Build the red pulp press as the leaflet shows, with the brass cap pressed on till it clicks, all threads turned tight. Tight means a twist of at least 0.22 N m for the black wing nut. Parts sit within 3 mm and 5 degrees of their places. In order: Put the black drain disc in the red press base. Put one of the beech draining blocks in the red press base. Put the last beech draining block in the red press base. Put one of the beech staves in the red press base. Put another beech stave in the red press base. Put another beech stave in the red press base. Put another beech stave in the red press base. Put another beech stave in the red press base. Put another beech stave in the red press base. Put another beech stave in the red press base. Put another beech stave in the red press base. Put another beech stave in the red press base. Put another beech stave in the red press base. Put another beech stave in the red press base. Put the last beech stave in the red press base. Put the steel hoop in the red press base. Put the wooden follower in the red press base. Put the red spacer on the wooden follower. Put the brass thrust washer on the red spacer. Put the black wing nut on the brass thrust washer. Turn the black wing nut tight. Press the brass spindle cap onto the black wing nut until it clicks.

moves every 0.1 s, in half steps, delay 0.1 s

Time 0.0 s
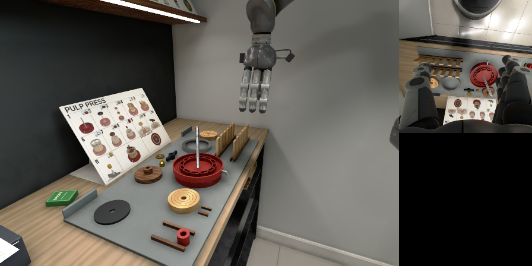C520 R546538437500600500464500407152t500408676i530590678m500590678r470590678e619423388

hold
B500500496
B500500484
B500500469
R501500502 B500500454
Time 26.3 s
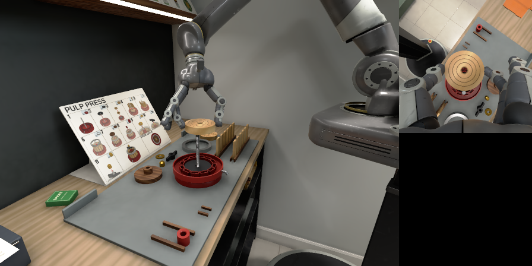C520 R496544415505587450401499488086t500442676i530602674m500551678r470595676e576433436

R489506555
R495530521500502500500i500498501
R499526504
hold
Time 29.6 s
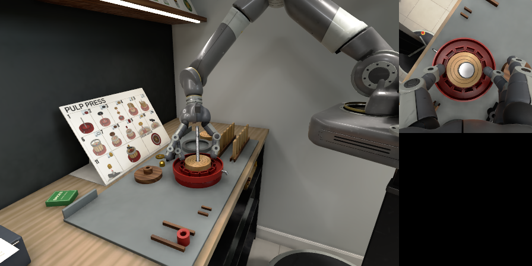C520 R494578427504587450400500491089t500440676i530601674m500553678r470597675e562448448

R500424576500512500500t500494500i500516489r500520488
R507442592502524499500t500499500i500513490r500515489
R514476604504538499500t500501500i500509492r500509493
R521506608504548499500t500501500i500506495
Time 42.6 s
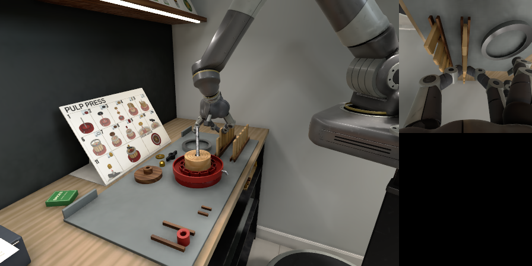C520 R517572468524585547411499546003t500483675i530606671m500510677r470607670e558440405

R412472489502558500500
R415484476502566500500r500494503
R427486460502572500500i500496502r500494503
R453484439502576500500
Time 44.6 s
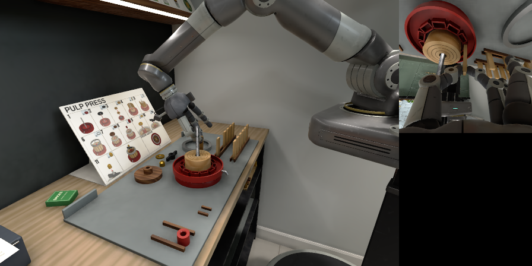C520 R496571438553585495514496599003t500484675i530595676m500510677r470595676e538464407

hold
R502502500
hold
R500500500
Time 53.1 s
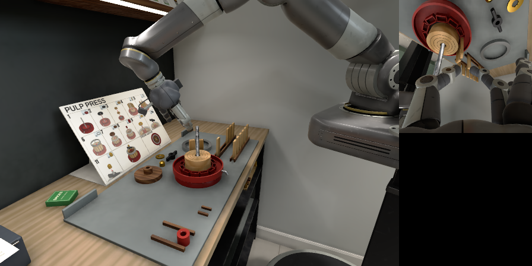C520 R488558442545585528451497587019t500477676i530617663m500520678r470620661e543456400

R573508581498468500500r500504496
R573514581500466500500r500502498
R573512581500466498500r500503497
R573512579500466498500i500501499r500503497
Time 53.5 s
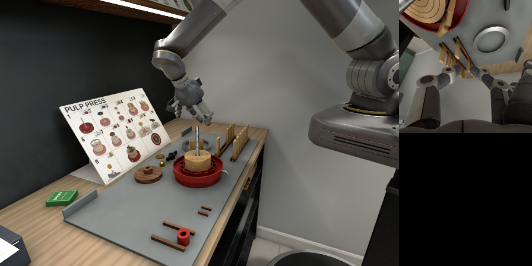C520 R502560458538585537433498574019t500478676i530624658m500520678r470620661e551447403

R573512581500468500500r500505496
R573512581498468500500r500503497
R573514579499468498500
R567528572500470498500r500505496
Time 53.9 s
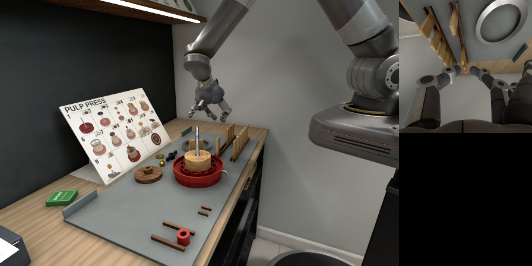C520 R518563476528585544416500555019t500478676i530625657m500520678r470620661e560438409

R555540561500474500500r500505496e505496514
R532544537500484500500e488510507
R513540513
R501526502
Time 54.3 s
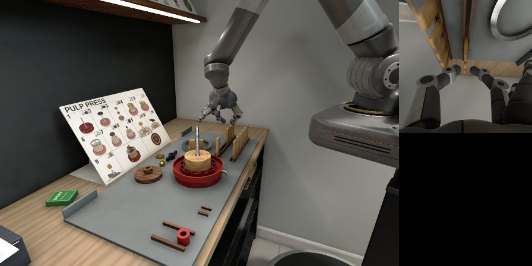C520 R528572487522585548409500541019t500478676i530625657m500520678r470624658e562437413

Rr500501499
R500500500
hold
hold
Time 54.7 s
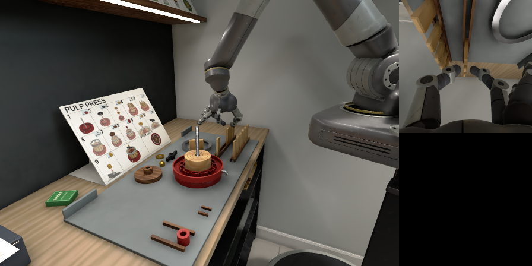C520 R528574487522585548409500541019t500478676i530625657m500520678r470625657e560439413

R500508500
R500516500
R500524500
R500526500t500504500m500496500
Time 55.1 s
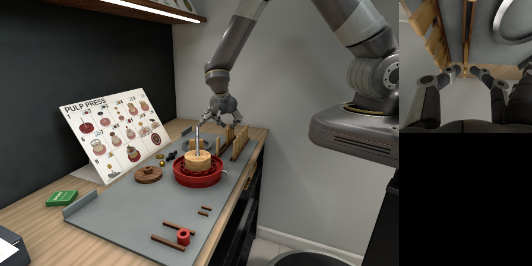C520 R528576487522585548409500541019t500478676i530625657m500520678r470625657e559440413

R500524500t500505500m500495500
R500518500m500495500
R502510500t500505500m500495500
Rt500505500m500495500
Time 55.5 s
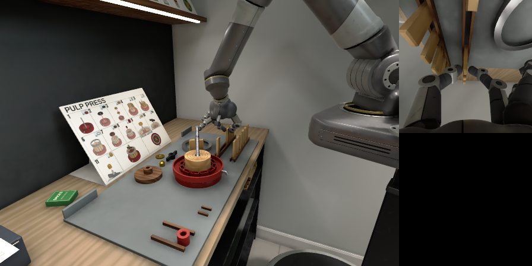C520 R528581487522585548409500541011t500482676i530625657m500516678r470625657e555443413

Rt500505500m500495500
Rt500501500m500498500
Rt500505498i500497502m500491496r500497502
Rt500510495i500493506m500483491r500494506
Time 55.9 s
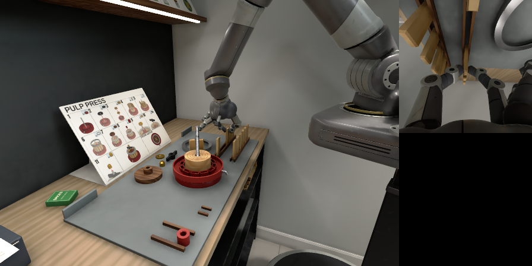C520 R528581487522585548409500541006t500484676i530625657m500514679r470625657e555443413

Rt500514494i500493506m500478489r500493506
Rt500513494i500492506r500492506
R500496500t500513494i500492506m500479490r500492506
R500476500i500492506r500492506
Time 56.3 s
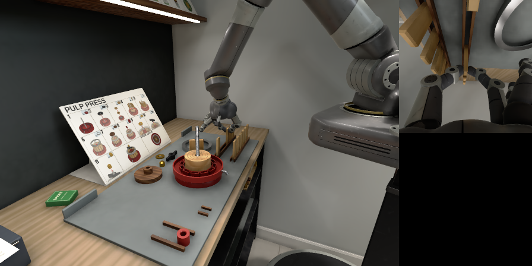C520 R528581487522585548409500541003t500486675i530615664m500512678r470615665e555443413

R499452496i500492505r500492505
R490428475i500492505r500492505
R478412454i500492505r500492505
R469406441i500492505r500492505
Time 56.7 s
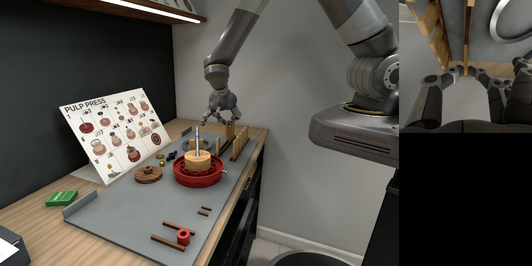C520 R526569483521585548409500541003t500486675i530607670m500512678r470607670e562437412

R461408439500502498500i500492504r500492505
R447422440500506498500i500493504r500494503
R428438440500508500500
R410458439502510500500i500496502
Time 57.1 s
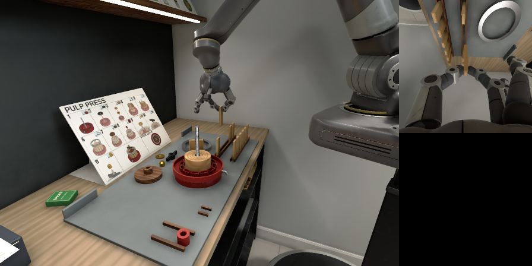C520 R516550470522585548410499543003t500486675i530598675m500512678r470598675e572430406

R402472437502514500500r500498500
R408480431502514500500
R416484420501514502500r500497501
R431484409501514502500
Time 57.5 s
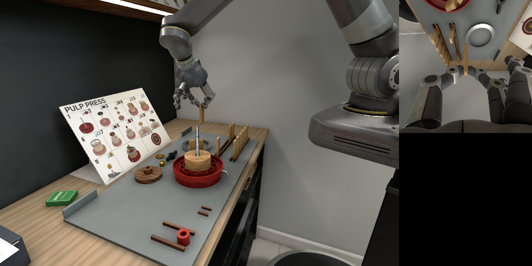C520 R494543453526585546415497553003t500486675i530595677m500512678r470595676e560438400

R445492403500514502500
R456522409500512502500
R466558426502510500500
R481588458502506500500
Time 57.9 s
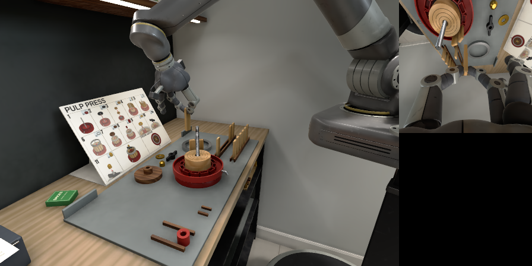C520 R484548433530585544421496561003t500486675i530595677m500512678r470594676e552447393

R494602484
R502584500
R503558503
R501528502
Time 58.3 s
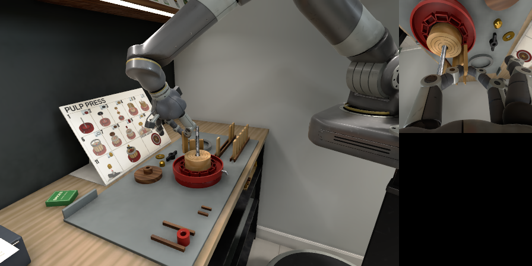C520 R483565432531584544421496562003t500486675i530595677m500512678r470594676e546454391

R500508500
hold
hold
R502506500e499502494
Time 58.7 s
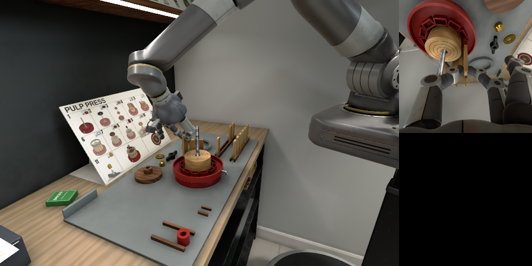C520 R483567431530585544421496562003t500486675i530595677m500512678r470594676e545456391

R502514500
R502520500
R500520502
R500520502
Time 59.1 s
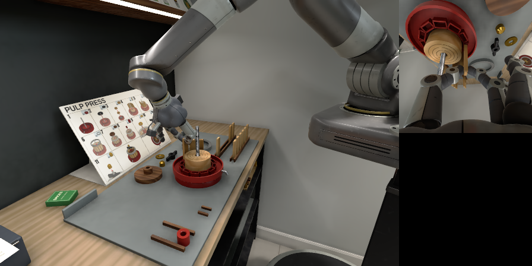C520 R483571431530585544421496562003t500486675i530595677m500512678r470594676e544457391

R500518500
R502512500
hold
hold
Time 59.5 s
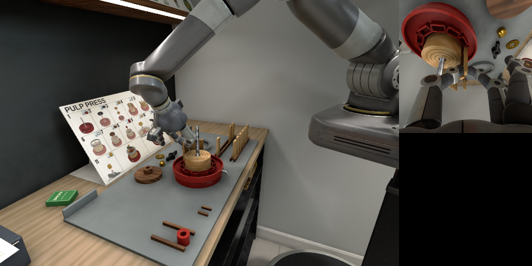C520 R483574432530585544421496561003t500486675i530595677m500512678r470594676e543459391

hold
R500496500t500507498m500489496
R500494500t500499500m500499500
R500494500t500498500m500501500
R500494498t500497500m500503500
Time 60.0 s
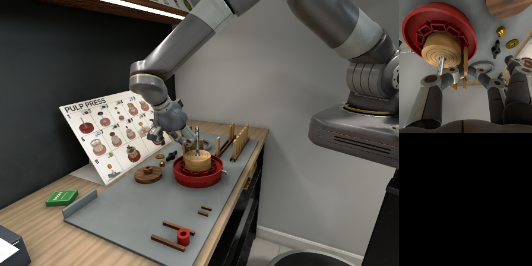C520 R483573432530585544421496561004t500485676i530595677m500513678r470594676e543458391

R497480495t500497499m500503499
R494460492t500494500i500509496m500506500r500509496
R486434482t500495500i500517491r500517491
R484420482500498500500i500523486r500520488
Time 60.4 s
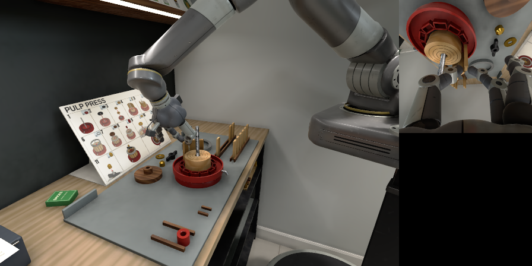C520 R482569431530585544421496561011t500481675i530596676m500516678r470595676e544457390

R504446526499494498500i500519487r500516490
R532482580499492498500i500512491r500514489
R548504608499492498500i500508493r500511492
R552510609498492500500
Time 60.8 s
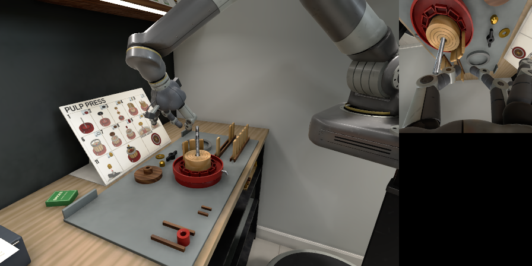C520 R483557436529585545419497558019t500478676i530619662m500520678r470617663e549450393

R556510602500492500500i500504497r500504497
R561510599500492498500r500501499
R565510596500492498500
R570510593500490500500
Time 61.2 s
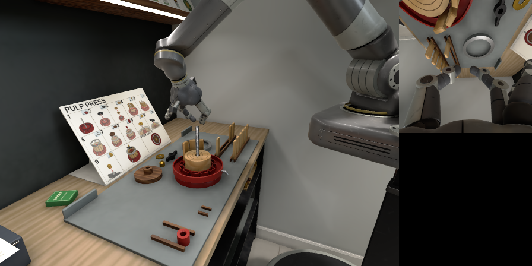C520 R498560462527585546415498553019t500478676i530625657m500520678r470624658e555443404

R576510586500490500500
R581510581500492498500r500502498
R586510580500492498500
R587512576498492500500
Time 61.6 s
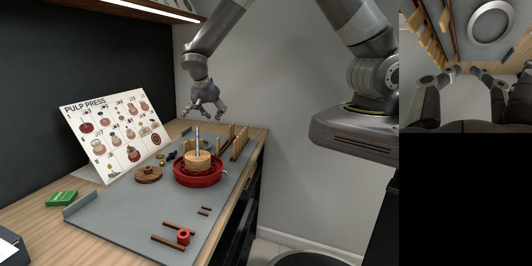C520 R512562479524585547412499547019t500478676i530625657m500520678r470623659e560438410

R582524569498492500500
R572536560500492498500
R543544537
R517544514r500503497
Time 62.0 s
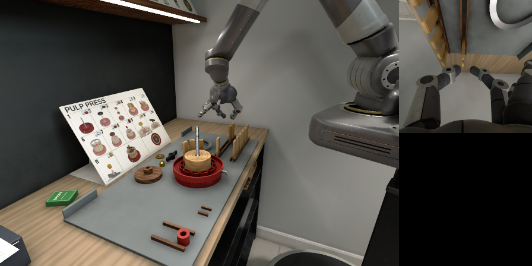C520 R531569496522585548409500541019t500478676i530625657m500520678r470623659e563437418

R503528503
hold
hold
hold
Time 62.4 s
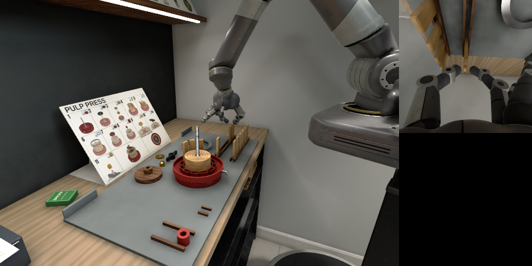C520 R532574497522585548409500541019t500478676i530625657m500520678r470622659e560439418

R500508498
R500518498
R500524500
R498526500t500504500m500495500r500502498
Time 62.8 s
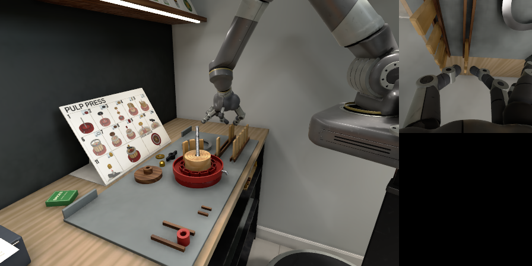C520 R532576496522585548409500541019t500478676i530625657m500520678r470622659e558441418

R500524500
R500518500t500504500m500494500
R500510500t500504500m500494499
R500504500t500504501m500494500
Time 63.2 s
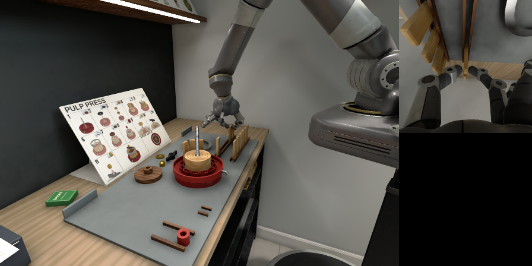C520 R532581496522585548409500541010t500481676i530625657m500515678r470621660e555443418

Rt500504500m500495500
Rt500502499m500497498
Rt500506496i500496503m500489494r500500499
Rt500511494i500493506m500481490r500496503
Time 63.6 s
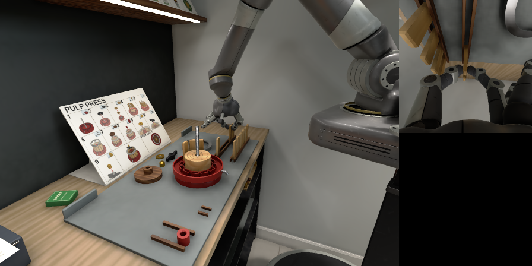C520 R532581496522585548409500541006t500483676i530625657m500512679r470621660e555443418

Rt500513494i500493506m500479490r500493505
Ri500492506m500480491r500494505
R500496500i500492506m500481491r500496503
R500478500i500492506r500498501
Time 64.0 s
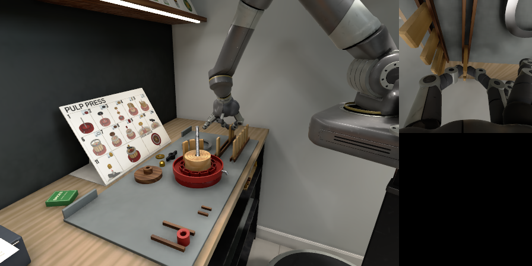C520 R532581496522585548409500541003t500484675i530617663m500511677r470611668e555443418

R499454496i500492505r500498501
R491432477i500492505r500498501
R483416459i500492505r500496503
R476408447500500500500i500492505r500495503
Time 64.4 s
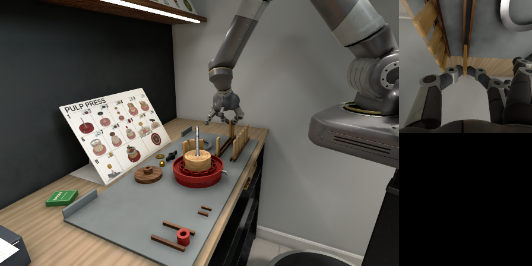C520 R531570493522585548409500541003t500484675i530606671m500511677r470608670e565435415

R474408444
R466412443500498500500i500496502r500500499
R455420438i500499500r500499500
R442434435500496498500r500497501
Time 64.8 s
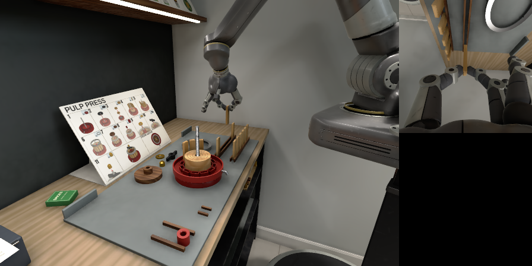C520 R525552482520585549408499540003t500484675i530600675m500511677r470603673e575428411

R428452433500492498500i500499500r500494503e494502472
R418474431500490500500i500497501r500494503e476512470
R412488430500488500500i500496501r500495502
R414496428502488500500
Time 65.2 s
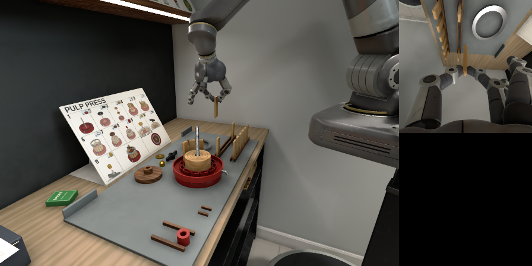C520 R508541466517585550406499534003t500484675i530597675m500511677r470599675e574429404

R422498424501488502500i500498501r500497501
R432498414500486502500
R442498408500486502500
R449502403501486502500
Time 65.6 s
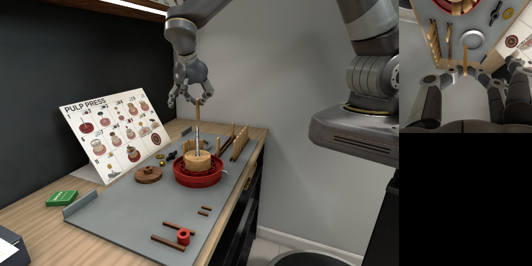C520 R491540448512585552403498525003t500484675i530595676m500511677r470595676e568433397

R456514401501486502500
R465542413500490502500
R475572434500492502500
R484594463500494502500
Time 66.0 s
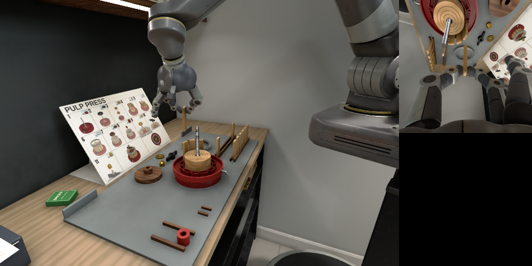C520 R483544429506585553401497517003t500484675i530595676m500511677r470595676e564437392

R493598486
R500578498
R501554502
R502526500
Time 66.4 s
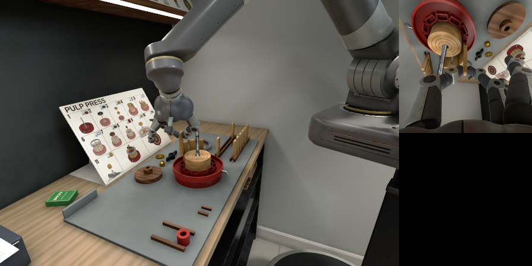C520 R480564424505584554401497514003t500484675i530594676m500511677r470595676e555445388

R502508500
hold
hold
R500506502
